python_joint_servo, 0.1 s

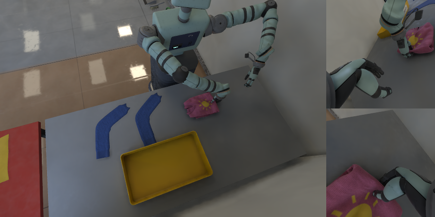R joints 101 3 -97 56 124 -66 -2, 469 143 24, 0 -40 -92, 2 92 -40, 10, tips 13 29 104, 18 51 105, 4 52 105. L joints 57 106 -53 123 109 -45 18, 448 335 172, 0 0 -100, -87 50 0, 37, tips 13 -14 104, 18 -64 105, 3 -64 105. Torso joints 215. Base. Camera 788 -390 998, -36 16 -92, 31 95 4
right.servo_j([1.766, 0.059, -1.689, 0.975, 2.161, -1.149, -0.043])
right.gripper.move(0.010)
right.move_thumb(0.013, 0.029, 0.104)
right.move_index(0.018, 0.051, 0.105)
right.move_middle(0.004, 0.052, 0.105)
left.servo_j([0.988, 1.855, -0.930, 2.144, 1.895, -0.794, 0.317])
left.gripper.move(0.037)
left.move_thumb(0.013, -0.014, 0.104)
left.move_index(0.018, -0.064, 0.105)
left.move_middle(0.003, -0.064, 0.105)
torso.move(0.215)
base.move(0.000, 0.000, 0.000)

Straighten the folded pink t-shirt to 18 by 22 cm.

right.servo_j([1.778, 0.067, -1.705, 0.982, 2.192, -1.117, -0.068])
right.gripper.move(0.020)
right.move_thumb(0.013, 0.025, 0.104)
right.move_index(0.018, 0.053, 0.105)
right.move_middle(0.004, 0.054, 0.105)
left.servo_j([0.989, 1.857, -0.929, 2.145, 1.898, -0.795, 0.317])
left.move_thumb(0.013, -0.015, 0.104)
left.move_index(0.018, -0.063, 0.105)
